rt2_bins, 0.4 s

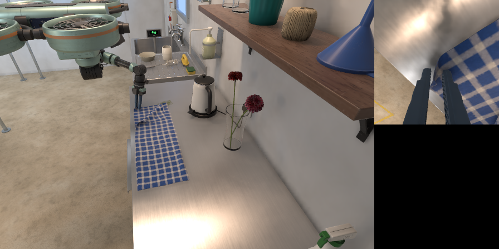R 252 106 20, -20 -10 -97, 74 -67 -8, 16. Camera 310 -1120 784, 17 77 -61, 98 -22 -1

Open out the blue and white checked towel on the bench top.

0 115 142 137 123 135 128 167
